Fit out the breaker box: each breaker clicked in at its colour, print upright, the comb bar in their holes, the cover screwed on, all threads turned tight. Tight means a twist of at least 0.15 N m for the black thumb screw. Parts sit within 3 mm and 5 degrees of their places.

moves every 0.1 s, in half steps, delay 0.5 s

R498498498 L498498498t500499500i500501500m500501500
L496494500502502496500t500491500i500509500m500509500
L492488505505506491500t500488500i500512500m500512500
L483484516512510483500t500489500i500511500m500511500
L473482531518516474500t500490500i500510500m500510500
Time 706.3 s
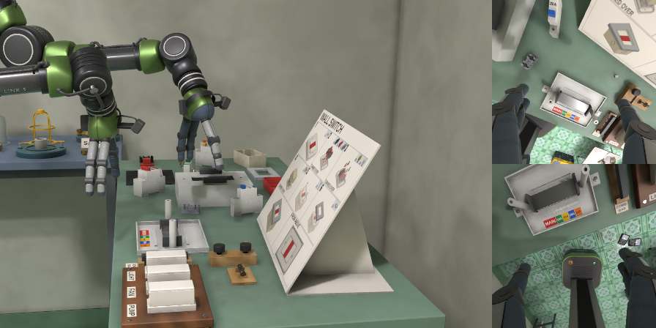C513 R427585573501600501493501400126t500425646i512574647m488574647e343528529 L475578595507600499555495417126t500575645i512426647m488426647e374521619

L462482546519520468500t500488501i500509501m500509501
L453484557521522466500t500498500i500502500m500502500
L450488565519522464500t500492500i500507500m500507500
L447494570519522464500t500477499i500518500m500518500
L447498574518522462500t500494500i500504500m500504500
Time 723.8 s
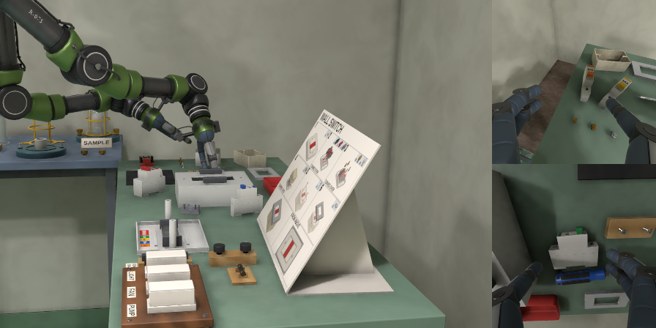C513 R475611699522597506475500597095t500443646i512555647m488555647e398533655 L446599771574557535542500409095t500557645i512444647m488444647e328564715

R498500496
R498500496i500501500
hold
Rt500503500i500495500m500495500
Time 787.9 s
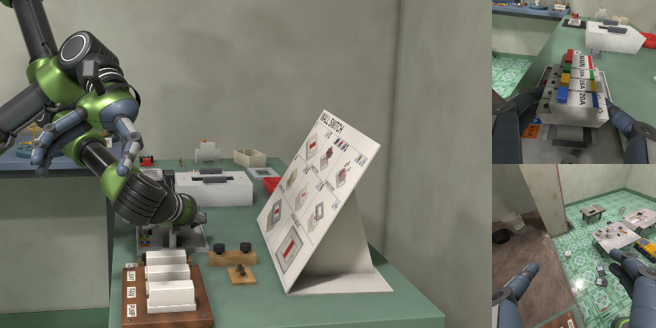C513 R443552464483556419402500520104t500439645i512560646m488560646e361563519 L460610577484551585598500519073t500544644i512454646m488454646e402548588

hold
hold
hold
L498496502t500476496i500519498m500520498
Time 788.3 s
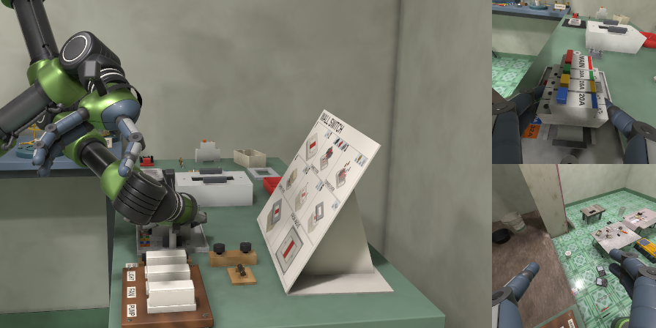C513 R444552464483556419402500520104t500439645i512560646m488560646e361563519 L460610577483551584598500519073t500544644i512454646m488454646e401549589

L498494502t500499500i500500501m500500501
L498482502t500501500i500499500m500499500
L498464502t500502500i500498500m500498500
L498432504t500503500i500497500m500497500
L499408514500500500500t500509500i500493500m500493500
L501406550500498500500t500512501i500492500m500490500
L503420588500496500500t500508501m500495500
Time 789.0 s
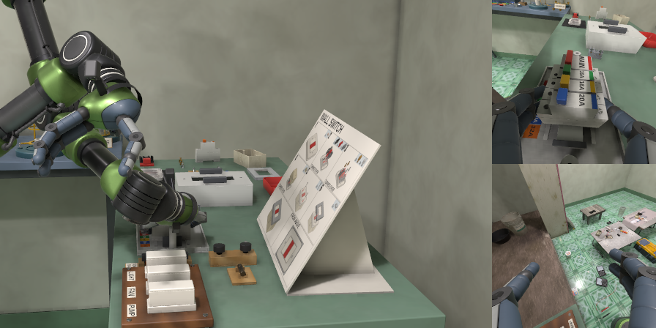C513 R444552464483556419402500520104t500439645i512560646m488560646e361563519 L460610577484552584598500519076t500546645i512452647m488452647e400550589

L504442622500496500500
L506458640500496500500i500499500
L505472648
L505478650500496500500
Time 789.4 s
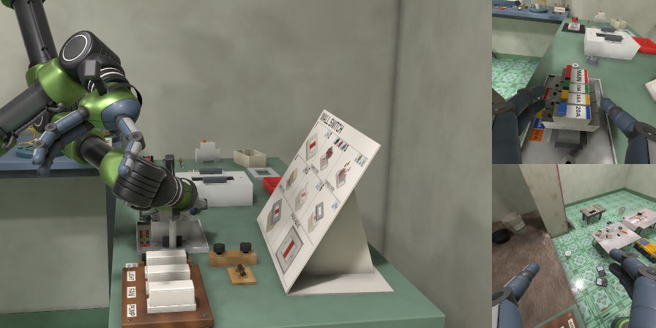C513 R444552464483556419402500520104t500439645i512560646m488560646e361563519 L460599578484552584598500519087t500552645i512447647m488447647e397553594

L505484648
L505486648
L505490648502498500500
L505490648
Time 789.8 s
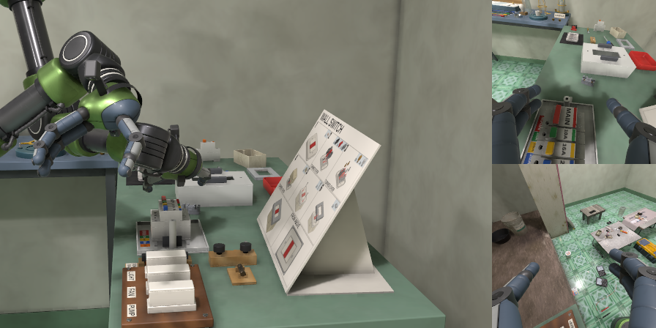C513 R444552464483556419402500520104t500439645i512560646m488560646e361563519 L461589597482553583598500521097t500558646i512444647m488443647e390559608

L507492648500498498500
L507492648500498498500
L505494648
L505496648500498500500
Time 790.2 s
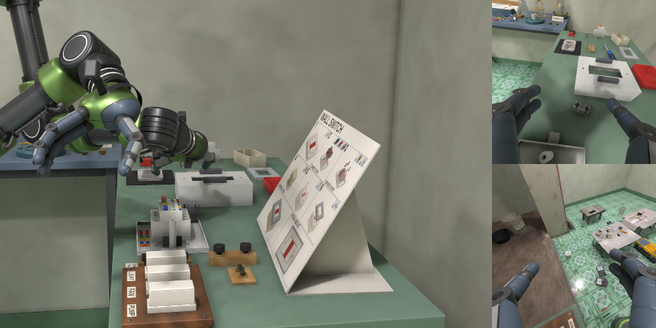C513 R444552464483556419402500520104t500439645i512560646m488560646e361563519 L462587621480553582597501523097t500558646i512443647m488444647e382563619

L505498646
L507498646500498500500
L507498648
L507498648502498498500
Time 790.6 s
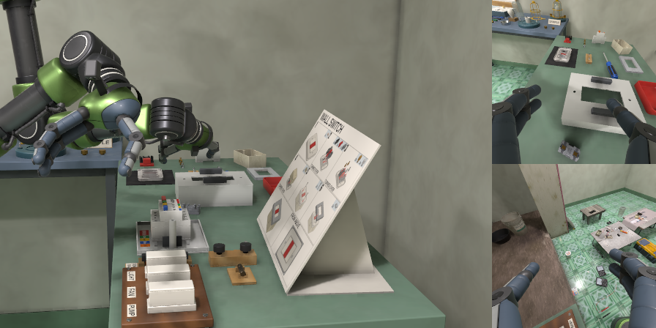C513 R444552464483556419402500520104t500439645i512560646m488560646e361563519 L463585646479554582597501524097t500558646i512443647m488444647e376564625

L507500648
L507502648500498498500
L507502648
L507502648500498498500
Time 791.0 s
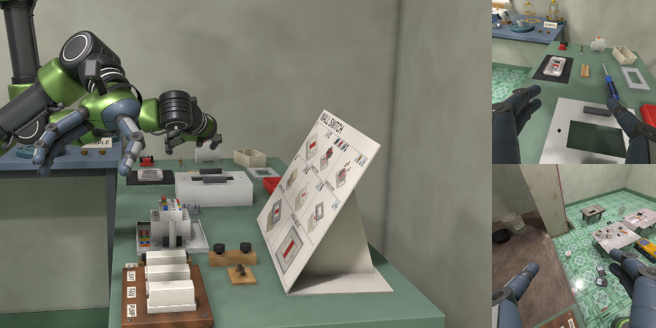C513 R444552464483556419402500520104t500439645i512560646m488560646e361563519 L464585670478554581597501526097t500558646i512443647m488444647e374564628

L509502648500498498500
L509504648
L509506648500498500500
L507508648
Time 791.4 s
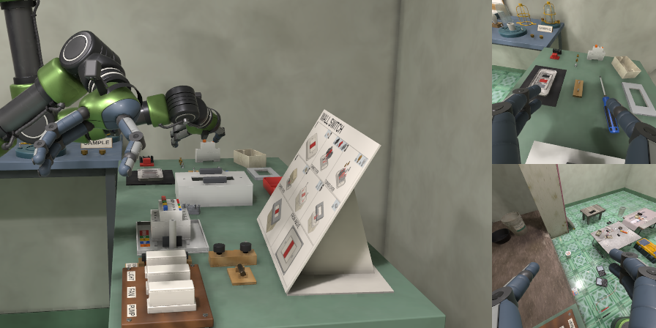C513 R444552464483556419402500520104t500439645i512560646m488560646e361563519 L465585694477554581596501527097t500558646i512443647m488444647e377564630

L507508648500498498500
L507510648500498498500
L507512646498498498500
L508516644498498498500
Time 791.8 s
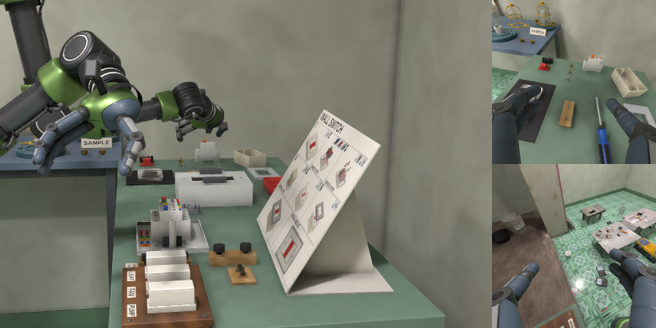C513 R444552464483556419402500520104t500439645i512560646m488560646e361563519 L466586718476554580596500529097t500558646i512443647m488444647e384562635

L508524640498498498500
L507530630
L504534600500498500500
L503532566500498498500
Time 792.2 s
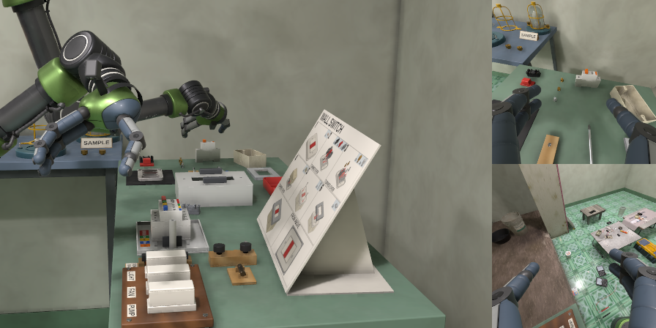C513 R444552464483556419402500520104t500439645i512560646m488560646e361563519 L467588743475554580595500530097t500558646i512443647m488444647e394559646

L501522532
hold
hold
L500498498500500500500
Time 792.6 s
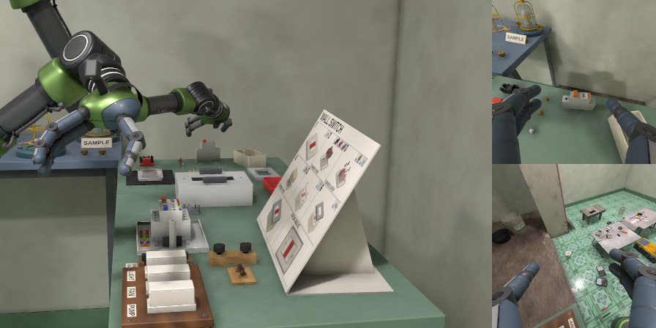C513 R444552464483556419402500520104t500439645i512560646m488560646e361563519 L468592766473555579595500532097t500558646i512443647m488444647e403552660

hold
hold
hold
hold
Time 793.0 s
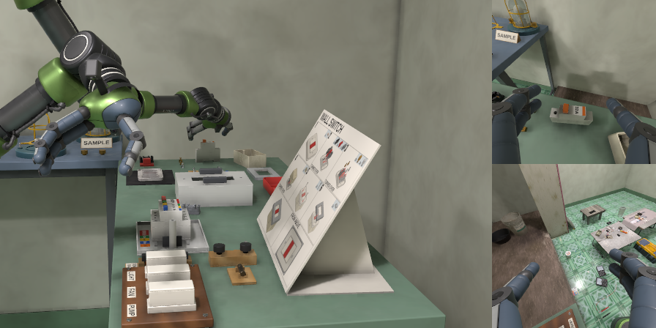C513 R444552464483556419402500520104t500439645i512560646m488560646e361563519 L468596772473555579595500533097t500558646i512443647m488444647e405549663

hold
L496496498
L496504498
L498518498
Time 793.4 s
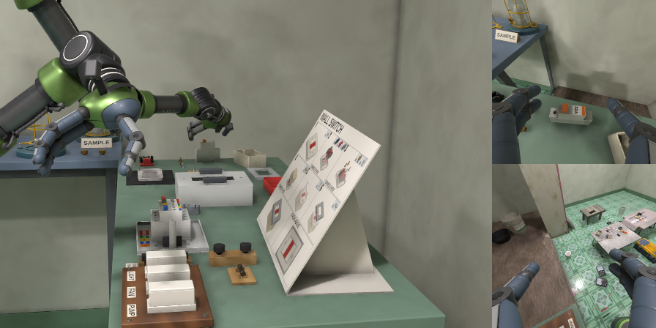C513 R444552464483556419402500520104t500439645i512560646m488560646e361563519 L468596772473555579595500533097t500558646i512443647m488444647e405549663

L498536498
L500552496
L499560494
L499560494500502500500
L499550494
L497538494
L500522496
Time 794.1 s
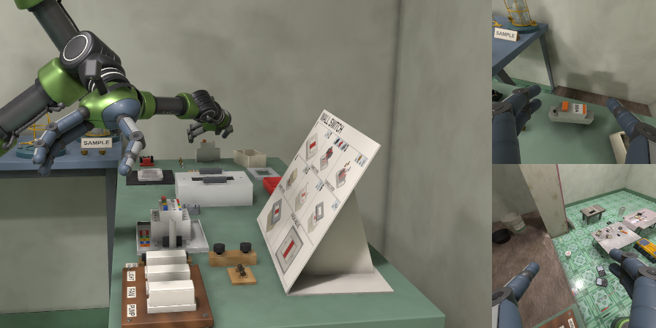C513 R444552464483556419402500520104t500439645i512560646m488560646e361563519 L468600772473555579595500533097t500558646i512443647m488444647e406548664

hold
hold
hold
hold
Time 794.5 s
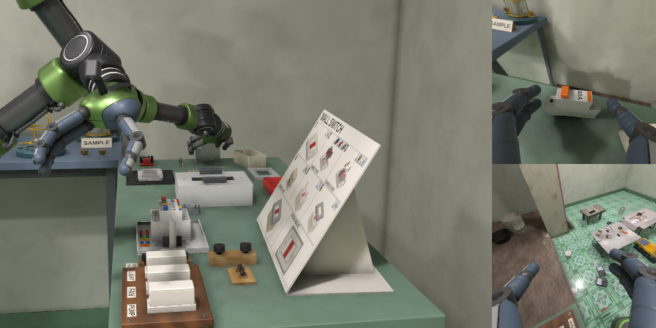C513 R444552464483556419402500520104t500439645i512560646m488560646e361563519 L468609771473555579595500532097t500558646i512443647m488444647e408546666

L496496498
hold
Lt500495500i500504500m500504500
hold
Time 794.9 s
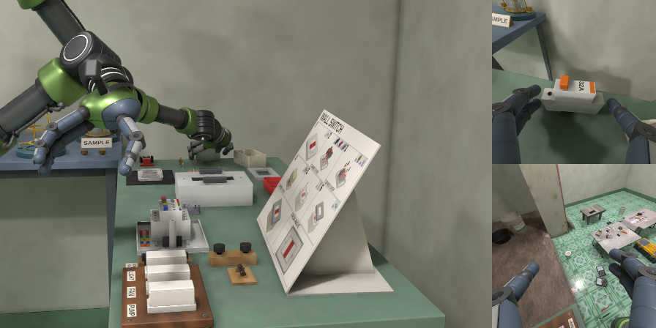C513 R444552464483556419402500520104t500439645i512560646m488560646e361563519 L469612771473555579595500532097t500558646i512443647m488444647e409545667

Lt500495500i500504500m500504500
Lt500495500i500505500m500504500
Lt500495500m500504500
Lt500495500i500505500m500504500
Lt500495500i500505500m500504500
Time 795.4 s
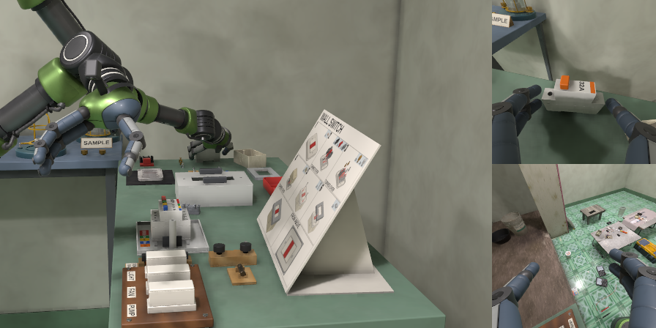C513 R444552464483556419402500520104t500439645i512560646m488560646e361563519 L469612771473555579595500532091t500554646i512446647m488446647e409546667

Lt500495500i500505500m500504500
Lt500499500i500499500m500505500
Lt500493500i500505500m500505500
Lt500475496i500519498m500518498
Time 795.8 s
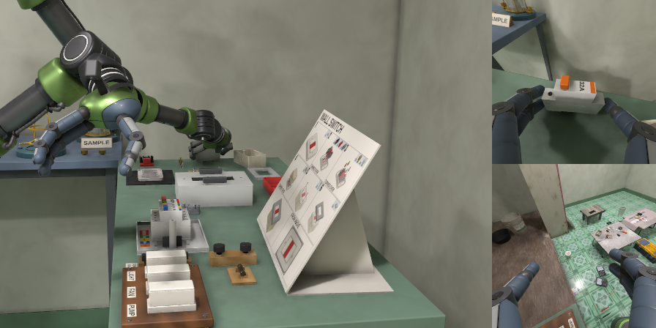C513 R444552464483556419402500520104t500439645i512560646m488560646e361563519 L468612771473555579595500532081t500549646i512451647m488450647e409546667

Lt500459489i500532495m500530495
Lt500456486i500536493m500535493
Lt500455485i500539492m500538492
hold
Lt500456486
hold
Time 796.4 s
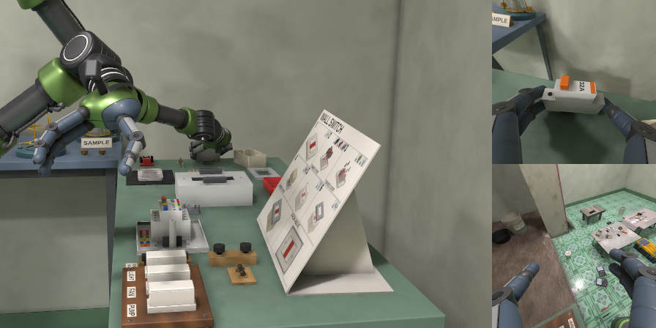C513 R444552464483556419402500520104t500439645i512560646m488560646e361563519 L469612771473555579595500532073t500544645i512453646m488453646e409546667

hold
hold
hold
L498494496
L497494494
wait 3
L496488498
L496476498
L498454498
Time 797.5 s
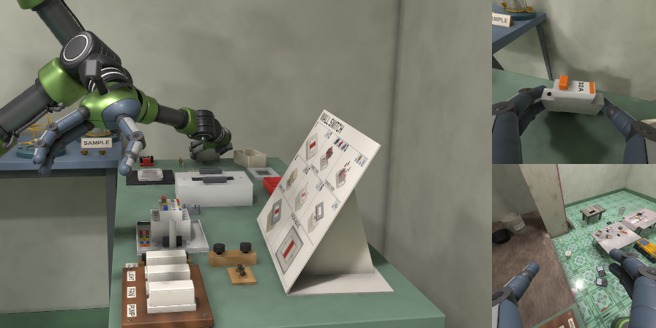C513 R444552464483556419402500520104t500439645i512560646m488560646e361563519 L468612770473555579595500532073t500543645i512453646m488453646e409546666

L497432492
L497416466500502500500
L495408434
L494416402500504502500
L492430380
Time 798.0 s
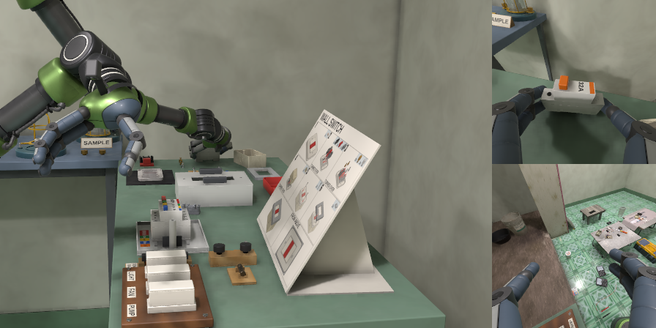C513 R444552464483556419402500520104t500439645i512560646m488560646e361563519 L468610770473555579595500532073t500543645i512453646m488453646e407547665

L490446364
L490458358500502500500
L490468356
L489474354500502500500
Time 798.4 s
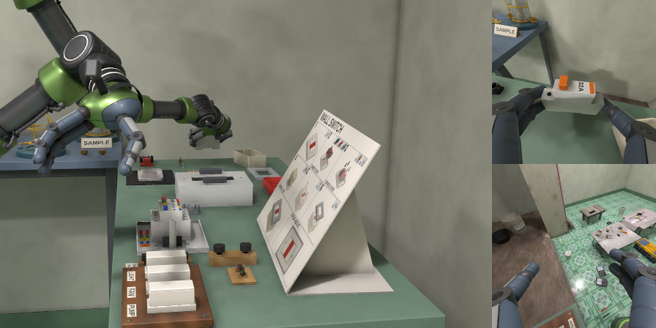C513 R444552464483556419402500520104t500439645i512560646m488560646e361563519 L468597764474556579595500531073t500543645i512453646m488453646e401554656

L489478354
L491480352502502500500
L491484352
L491486352
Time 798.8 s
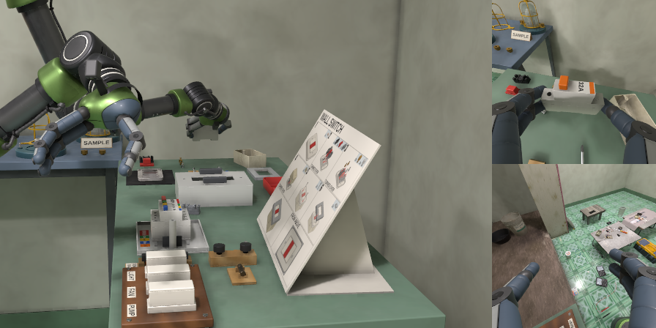C513 R444552464483556419402500520104t500439645i512560646m488560646e361563519 L468588743475556579596501529073t500543645i512453646m488453646e392560643

L491488354500500500500
L491490354500502500500
L491492352
L491494352
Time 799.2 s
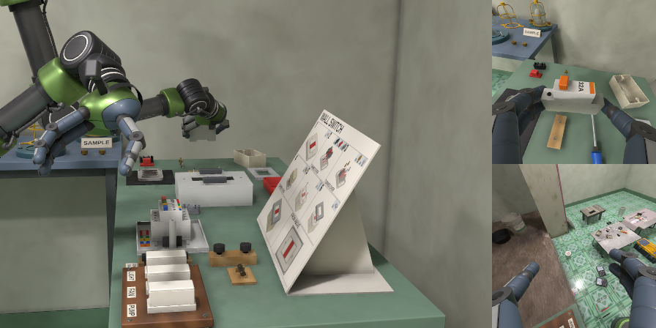C513 R444552464483556419402500520104t500439645i512560646m488560646e361563519 L467585719477555580596501528073t500543645i512453646m488453646e383563634

L491494352500500500500
L491496352
L491496352500502500500
L491496352
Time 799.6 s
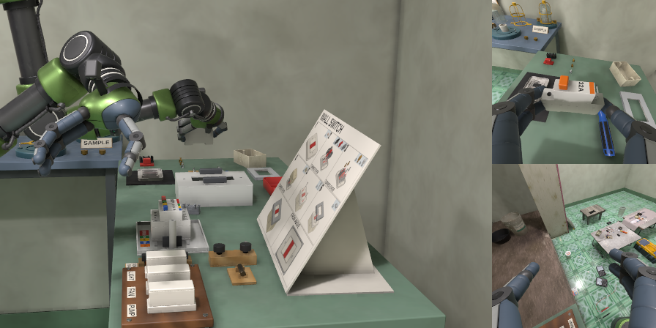C513 R444552464483556419402500520104t500439645i512560646m488560646e361563519 L466583695478555580596501526073t500543645i512453646m488453646e377564629

L493498352
L493498352500500498500
L493500352500500498500
L493500352500502498500
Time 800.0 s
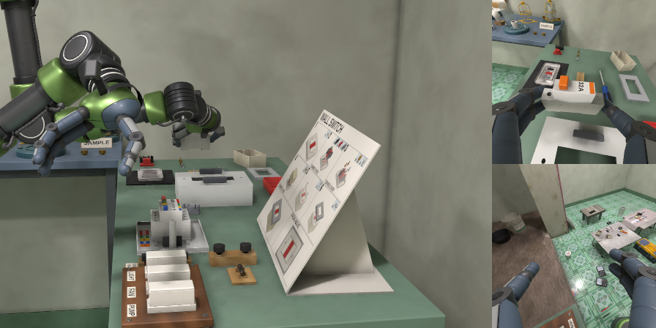C513 R444552464483556419402500520104t500439645i512560646m488560646e361563519 L465583670478555580597501525073t500543645i512453646m488453646e375564627

L493500352
L493500352
L493500350500500500500
L493502350500502500500
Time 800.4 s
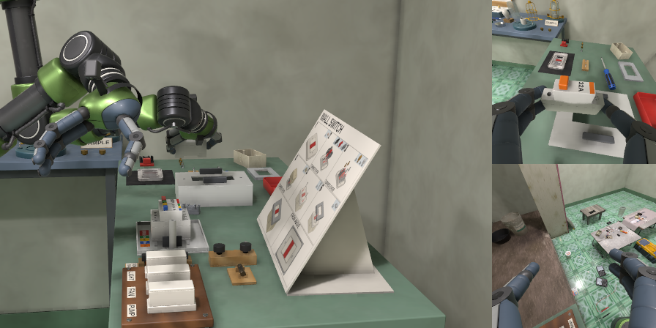C513 R444552464483556419402500520104t500439645i512560646m488560646e361563519 L464582646480555581597501524073t500543645i512453646m488453646e378564624

L493502350
L493504352
L493504352500502498500
L491506354
